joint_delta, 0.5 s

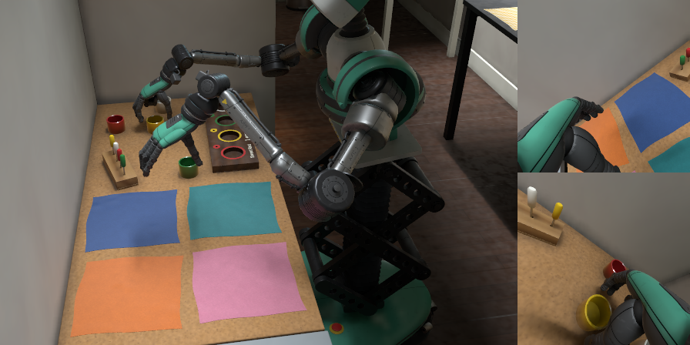R joints 41 44 -25 96 36 -75 27, 599 -306 852, 0 0 -100, 100 -8 0, 75, tips 15 1 125, 24 91 126, 6 91 125, -10 40 66, -21 39 60. L joints 58 49 -25 113 50 -98 34, 540 254 1026, 0 0 -100, -100 0 0, 96, tips 15 12 123, 21 -106 124, 4 -106 125, -12 -107 122, -28 -104 102. Torso joints 221. Base. Camera 500 1403 1763, -11 -82 -56, -99 15 -1

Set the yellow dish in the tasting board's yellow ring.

R485495496492488522503498t500502499i500499500r500500499l501500500 B500500500
